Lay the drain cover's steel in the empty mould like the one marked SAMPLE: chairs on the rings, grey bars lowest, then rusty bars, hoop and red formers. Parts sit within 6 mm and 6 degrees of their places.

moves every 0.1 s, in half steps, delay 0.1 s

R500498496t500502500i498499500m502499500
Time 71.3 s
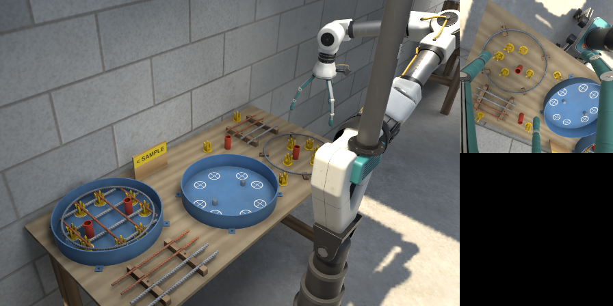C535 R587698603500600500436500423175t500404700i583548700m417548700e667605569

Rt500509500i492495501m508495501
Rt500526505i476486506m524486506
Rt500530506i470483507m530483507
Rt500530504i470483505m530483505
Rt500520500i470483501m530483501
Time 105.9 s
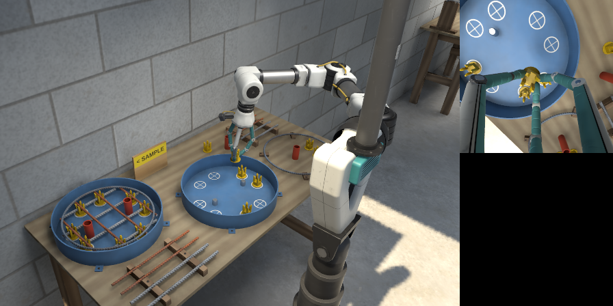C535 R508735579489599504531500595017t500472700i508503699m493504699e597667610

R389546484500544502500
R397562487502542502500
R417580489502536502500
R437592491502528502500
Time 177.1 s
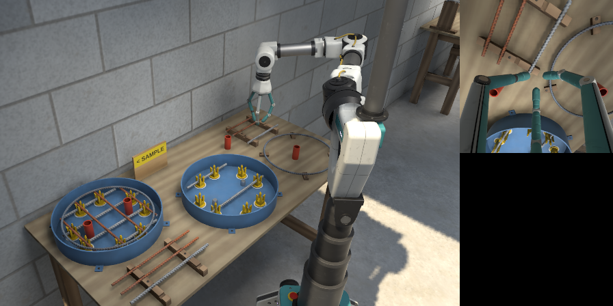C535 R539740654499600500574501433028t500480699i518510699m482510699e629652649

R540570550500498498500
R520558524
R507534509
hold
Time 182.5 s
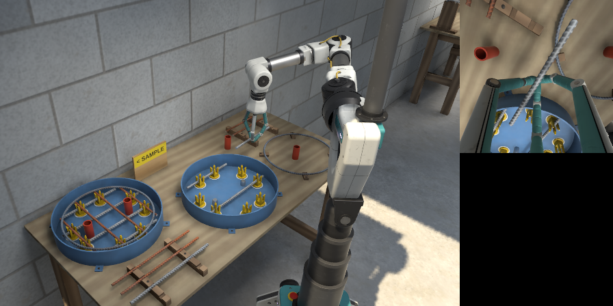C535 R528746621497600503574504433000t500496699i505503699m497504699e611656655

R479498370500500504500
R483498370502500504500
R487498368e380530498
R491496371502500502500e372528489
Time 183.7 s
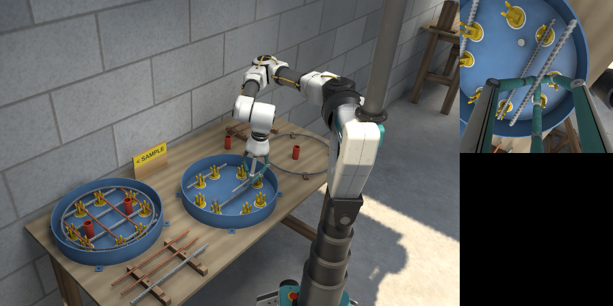C535 R525748553493600507574510434000t500496699i505503699m497504699e538673638

R517536423
R512540455
R508530483
R505514494
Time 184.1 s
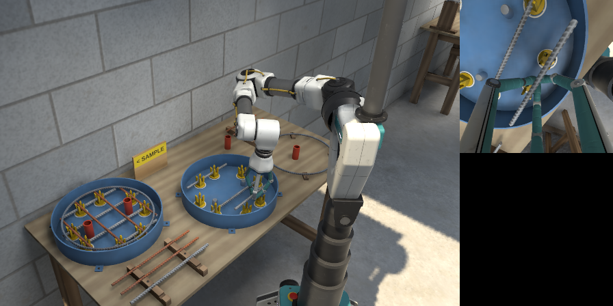C535 R527754540493599507574510434000t500496699i505503699m497504699e523682623

hold
hold
R500510498502502500500e502498502
R500522498502504500500
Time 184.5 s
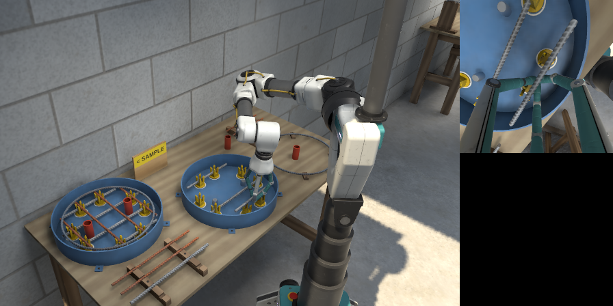C535 R528756540493600507574510433000t500496699i505503699m497504699e523683623

R500536498
R502542498
R502540498
R502532498
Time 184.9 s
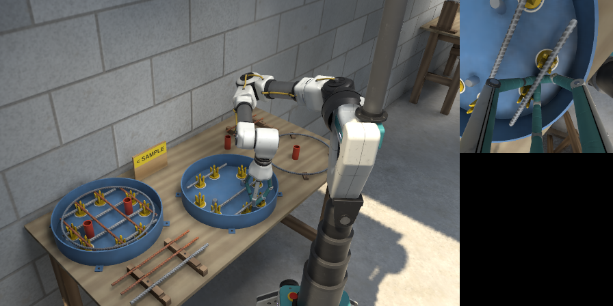C535 R527763540493599507573510432000t500496699i505503699m497504699e524686623

R502518498
hold
hold
hold
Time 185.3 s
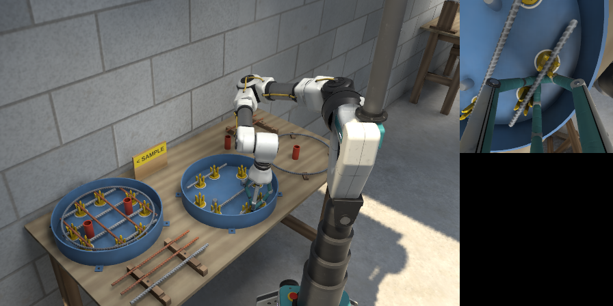C535 R527766540493599507573510432000t500496699i505503699m497504699e524688623

Rt500511496i486492494m514490493
Rt500500498i497498497m503497496
Rt500488500i509504500m490504499
Rt500484501i513507501m486507501
Rm488507502
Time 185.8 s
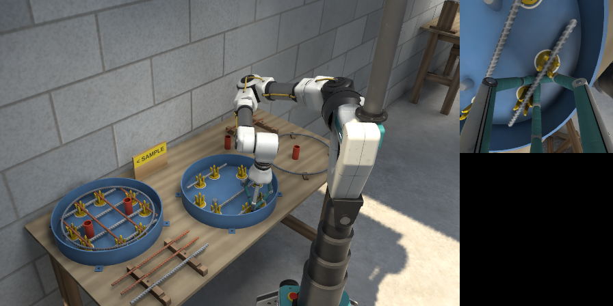C535 R528766540493599507573510432014t500486699i511506698m489507698e524688623

Rm492504501
hold
hold
R502496496i502501500
R505492494
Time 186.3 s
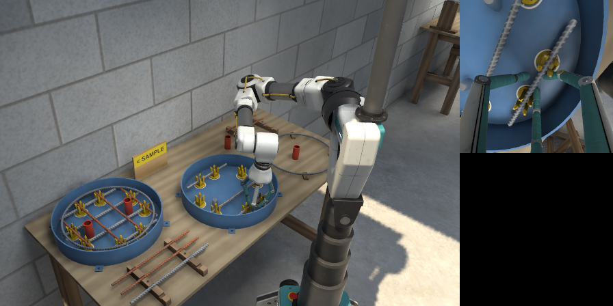C535 R528766540493599507573510432027t500480700i517510699m482511699e524688623

R507476493m499500501
R505452492i499500500m500499500
R499424488e482458496
R488402481
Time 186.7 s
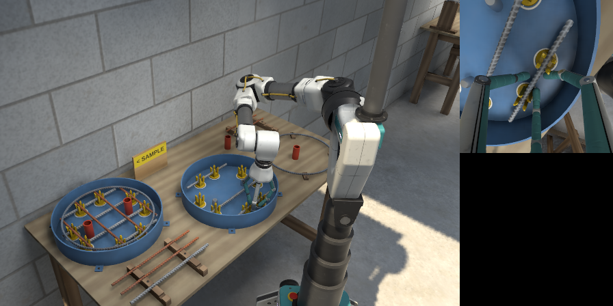C535 R528762540493599507573510432029t500480700i519511699m481511700e523687622

R473396464m501500500
R455404444498500498500
R440422425
R429440414498500498500
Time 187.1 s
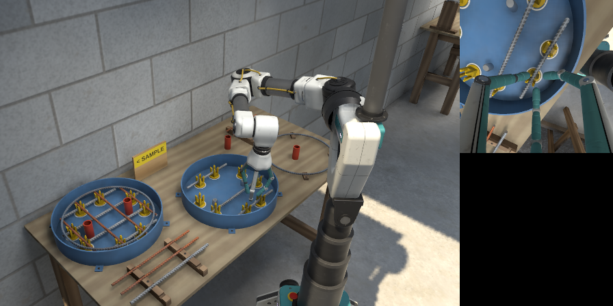C535 R524745534493599507573510432028t500480700i517510699m482510699e516678616

R424458407498500498500
R420474403498500498500
R420484403496498498500
R420490401
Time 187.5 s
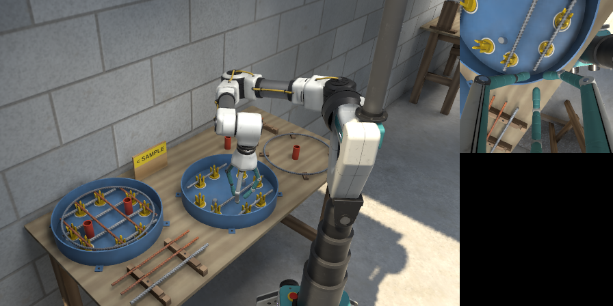C535 R511737519495600506573508432028t500480700i517510699m482510699e507674602

R418494401496500500500
R418498401496500500500
R418500403496500498500
R420500403
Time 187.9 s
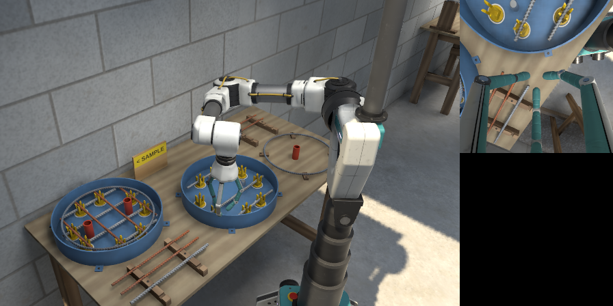C535 R496736501497600504573505432028t500480700i517510699m482510699e501674586

R420500401496498500500
R420504401496498500500
R420510403496500500500
R420516403496500500500
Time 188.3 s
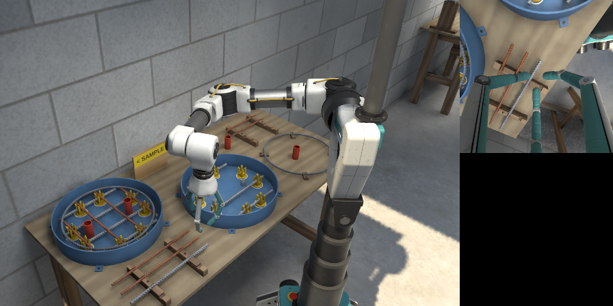C535 R482737484499600503574503433028t500480700i517510699m482510699e497673569

R422530405496500500500
R425546411
R440562429
R462570453
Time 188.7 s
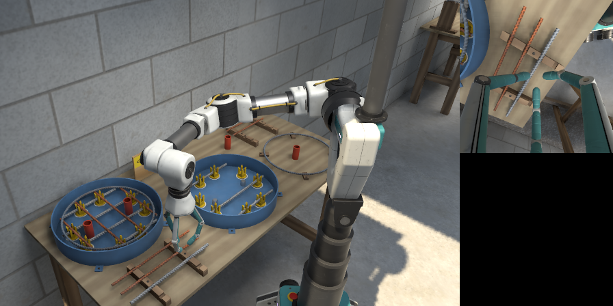C535 R468742467501600501574500433028t500480700i517510699m482510699e497673550

R482560474
R495536490
hold
hold
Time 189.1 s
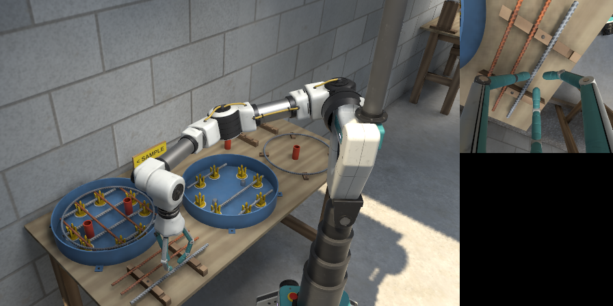C535 R462752461500600501574500433028t500480700i517510699m482510699e499677542

R502498500
hold
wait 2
R504498500
hold
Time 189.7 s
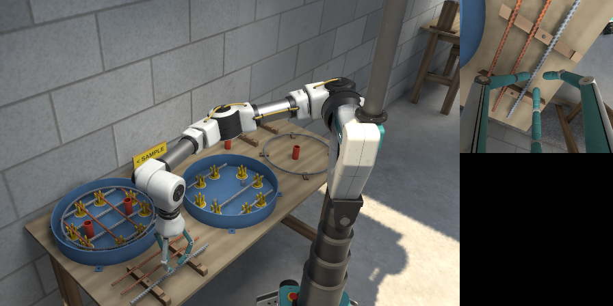C535 R462753461500600500574501433028t500480700i517510699m482510699e499678542

hold
hold
hold
R502516500
R504536500
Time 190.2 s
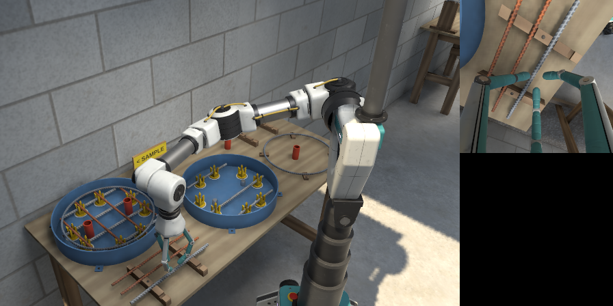C535 R462753461500600500574500433028t500480700i517510699m482510699e499678542

R504554500
R502560498
R500554500
R498542502
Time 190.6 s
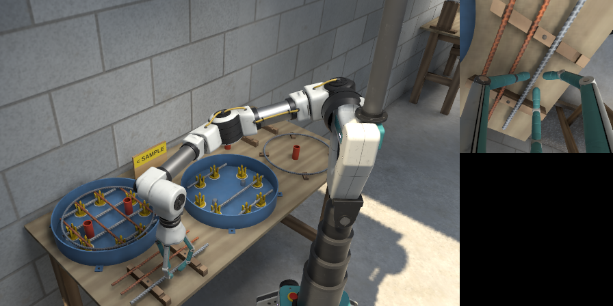C535 R462763461500600501574500433028t500480700i517510699m482510699e501683542

R498524502
hold
hold
hold
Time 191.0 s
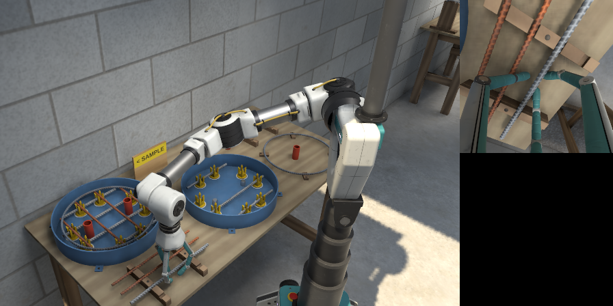C535 R462766462500600500574500433028t500480700i517510699m482510699e501684541

Rt500503500i498498500m502499500
Rt500505500i496497500m504498500
Rt500505500m504498500
Rt500505500i496498500m504498500
Rt500505500i496498500m504498500
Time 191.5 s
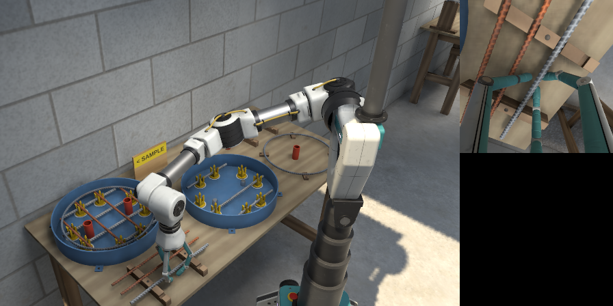C535 R462766462500600500574500433018t500485700i514508699m486508699e501684541

Rt500505500i496498500m504498500
Rt500505500i496498500m504498500
Rt500505500i496498500m504497500
Rt500505500i496498500m504497500
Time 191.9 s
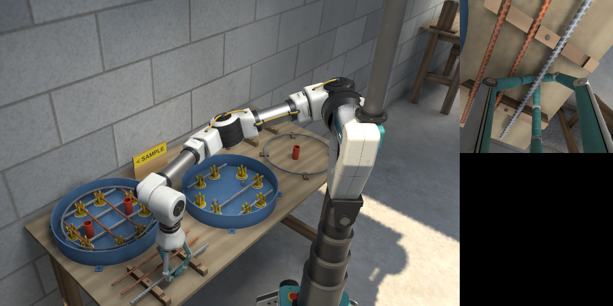C535 R462766462500600500574500433006t500492700i508505699m491505699e501684541

Rt500505500i496497500m504497500
R502494498t500504500i496497500m504498500
R502480498i496497500m505497500
R504462500t500507497i493496497m507496497
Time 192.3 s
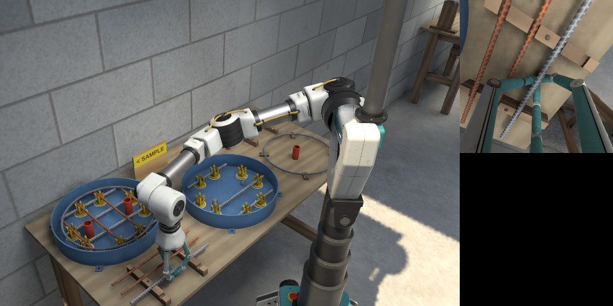C535 R462766462500600500574500433000t500495701i506504700m494504700e501684542

R509434515t500512495i487492494m513492494
R515416535t500517493i482489491m518489491
R524416566
R534430593
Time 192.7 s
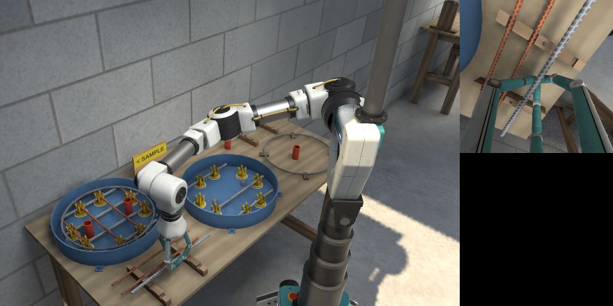C535 R463755465499600500574501433000t500496700i504504700m496504700e499680546

R542450616m517489491
R545464624i483489491
R547478627
R547488627500498498500
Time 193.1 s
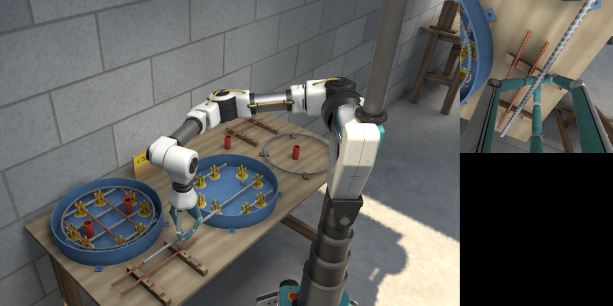C535 R470747485499600500574501433000t500496700i504504699m496504699e498677567

R547494625
R547496625
R547496625
R547498625
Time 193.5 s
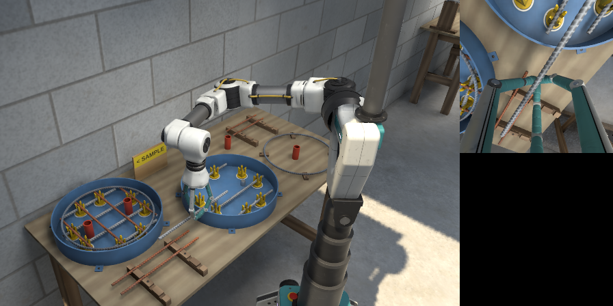C535 R479746511499600499575500433000t500496700i504504699m496504699e505677596

R545498626
R545498624
R545498624
R547500625
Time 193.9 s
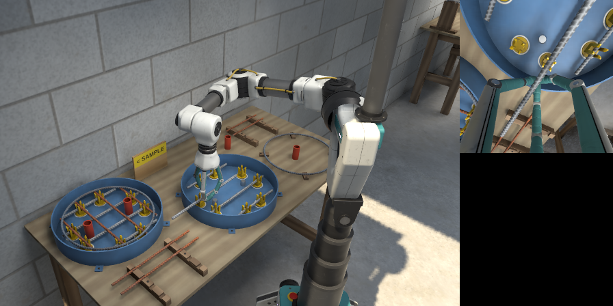C535 R485746531499600499575500433000t500496700i504504699m496504699e513677613

R547504625
R545508624
R544516618e607484591
R541526608
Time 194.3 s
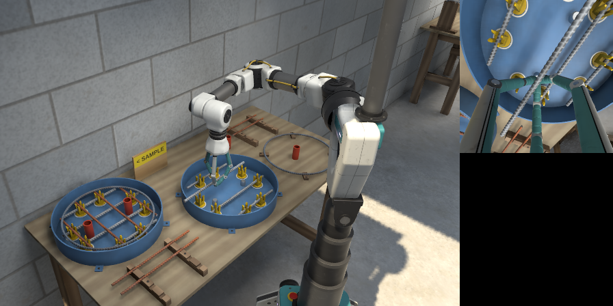C535 R494748556499600500575500433000t500496700i504504699m496504699e534675636

R530536577
R518542544
R507530515
R504514502
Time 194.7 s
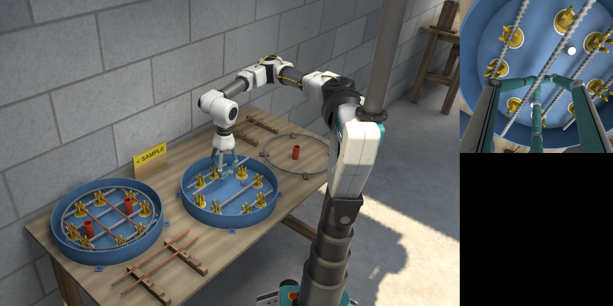C535 R498754567500600500575500433000t500496700i504504699m496504699e544675642

R502500498
hold
hold
R502508500
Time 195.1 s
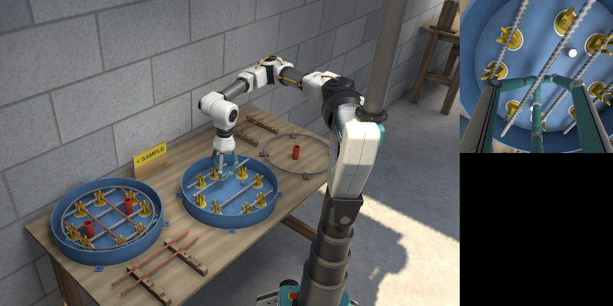C535 R498756567500600500575500433000t500496700i504504699m496504699e544675642

R502520500500498500500
R502534502
R502540500
R502540498
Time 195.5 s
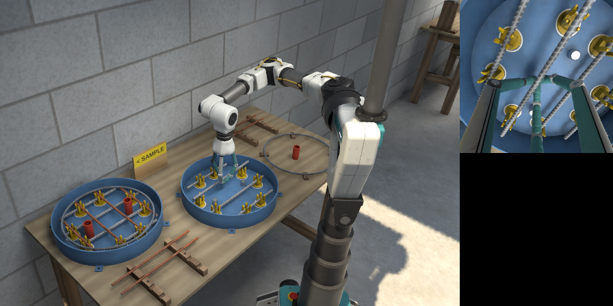C535 R498760568500600500575500434000t500496700i504504699m496504699e545677642

R502530498
R502518498
hold
hold
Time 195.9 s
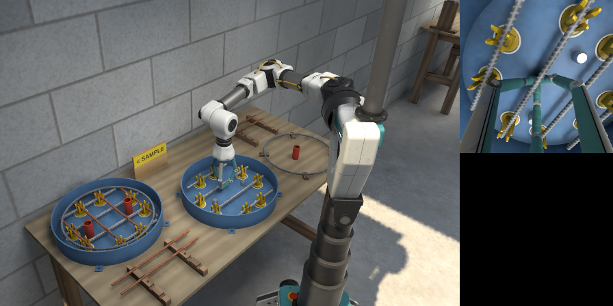C535 R498766568500600500575500434000t500496700i504504699m496504699e545679642

hold
R502498498t500515494i483489492
Rt500507496i490493495m510493495
Rt500494498i503501498m497501498
Rt500485500i512506500m488506500
Rt500485501i513507501m487507501
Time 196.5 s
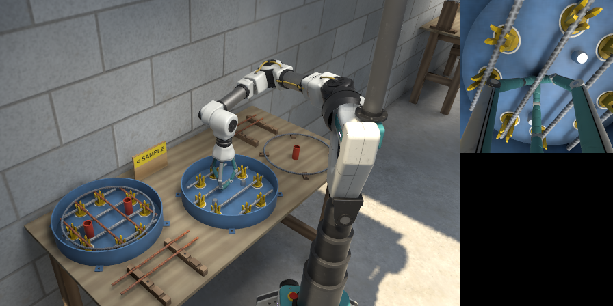C535 R498766568500600500575500434000t500494699i505503699m495503699e545679642

hold
hold
hold
hold
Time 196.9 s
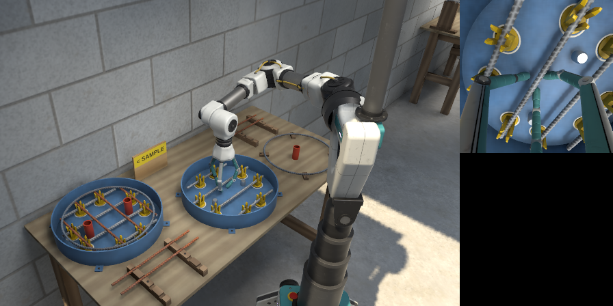C535 R498766568500600500575500434027t500480700i517510700m482510700e545679642

R505492494
R507482493
R506460495
R506436503
R509420533
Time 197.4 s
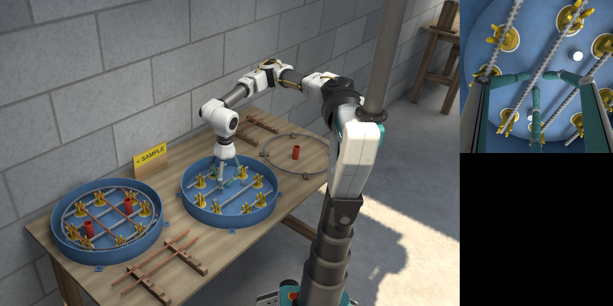C535 R499760567500600500575500434028t500480700i517510700m482510700e545677642

R514418565
R522434596
R524452615
R525470625
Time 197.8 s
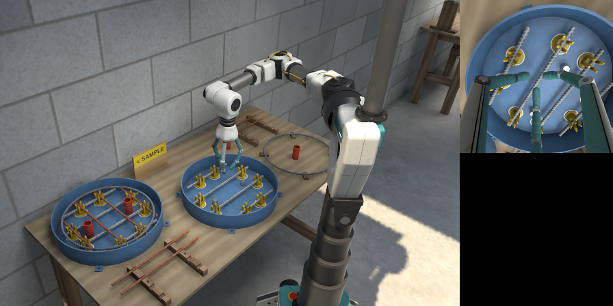C535 R501749579500600500575500434028t500480700i517510700m482510700e554672648

R525480629
R527490629
R525494629502502500500
R527496627
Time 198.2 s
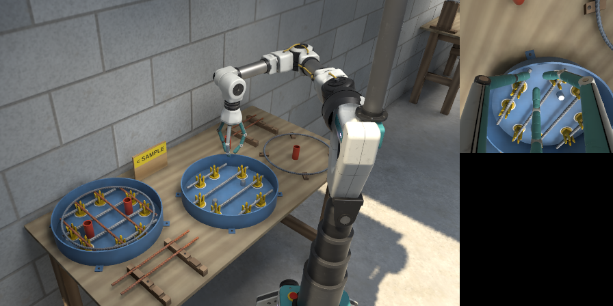C535 R506746605500600500575500434028t500480700i517510700m482510700e579665655

R525496629
R527496629
R527498629
R525498629
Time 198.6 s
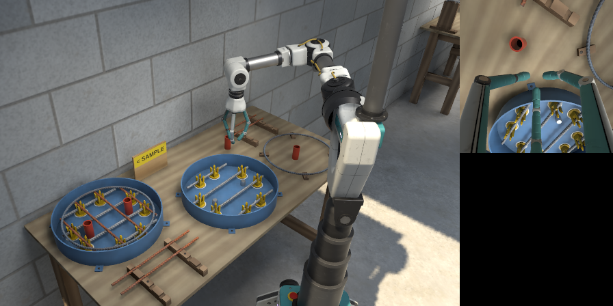C535 R510746629500600500575500434028t500480700i517510700m482510700e594660657

R525496629e554488499
R525496629e546496498
R525498629e534498497
R527500627
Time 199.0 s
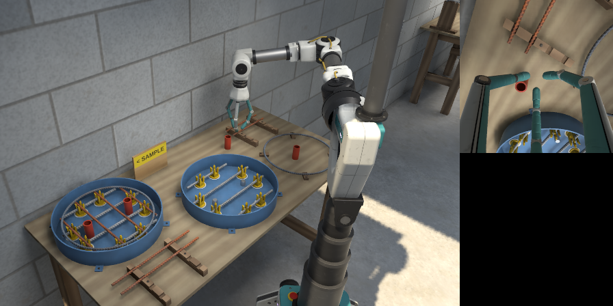C535 R514746649500600500575500434028t500480700i517510700m482510700e601658656

R527502629
R527506629
R523510624
R521524602502502500500
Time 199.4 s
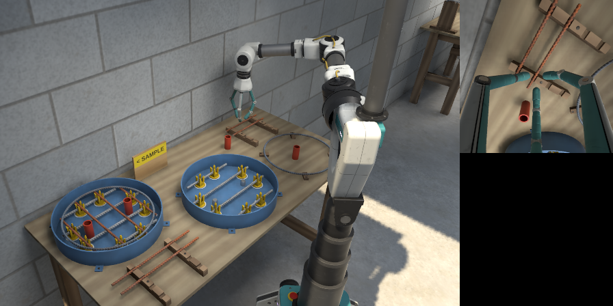C535 R518747673500600500575499434028t500480700i517510700m482510700e604657656

R516530576
R511526541
hold
hold
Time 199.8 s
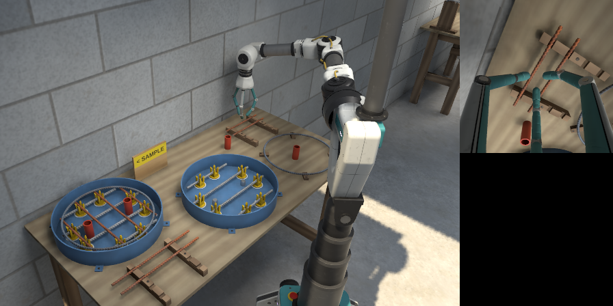C535 R520752686501600500574499433028t500480700i517510700m482510700e603658656

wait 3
R500496496
hold
R501496494
R500496496
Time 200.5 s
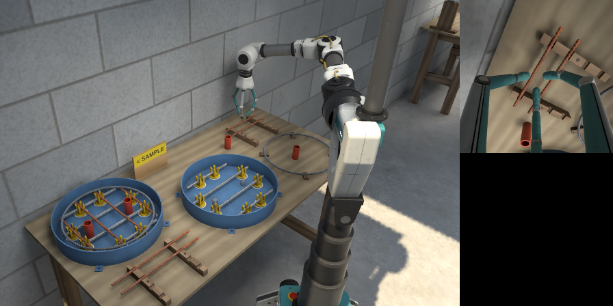C535 R520752686500600500574500433028t500480700i517510700m482510700e603658656

hold
hold
R500514496
R500534496
R500554496
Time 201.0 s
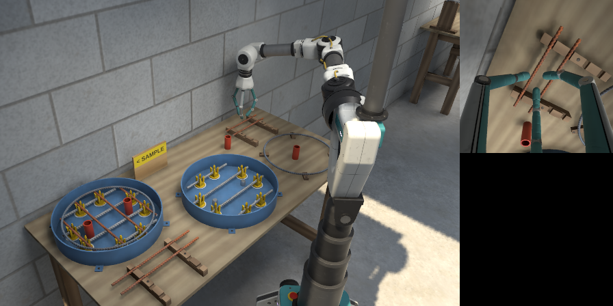C535 R520752685500600500574500433028t500480700i517510700m482510700e602658656

R502560498
R500554500500500502500
R498540502
R498522500
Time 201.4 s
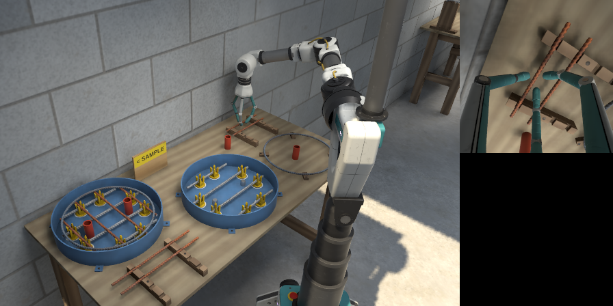C535 R520763685500600500574500433028t500480700i517510700m482510700e599659656

hold
hold
hold
R502496498t500503500i497498500m503498500
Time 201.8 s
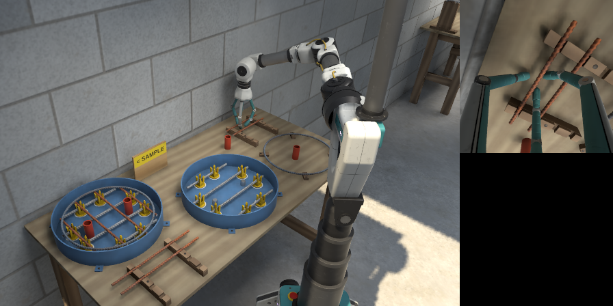C535 R519766686500600500574500433028t500480700i517510700m482510700e598660656

Rt500505500i495497500m505497500
Rt500506500
Rt500505500i495497500m505497500
Rt500505500i495497500m505497500
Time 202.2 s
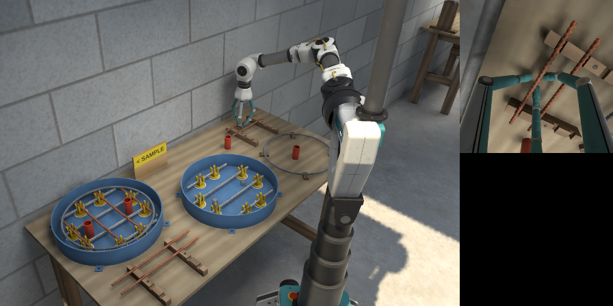C535 R519766686500600500574500433017t500485700i513507700m487507700e598660656

Rt500505500i495497500m505497500
Rt500505500i495497500m505497500
Rt500505500i495497500m505497500
Rt500505500i495497500m505497500
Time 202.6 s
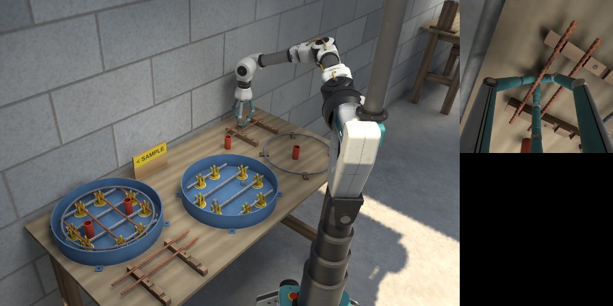C535 R519766686500600500574500433003t500492700i507504700m493504700e598660656

Rt500502499i499499499m501499499
R502494496t500506498i492496497m508496497
R500482496t500508497i490494496m510494496
R501464494t500513495i484491493m516491493
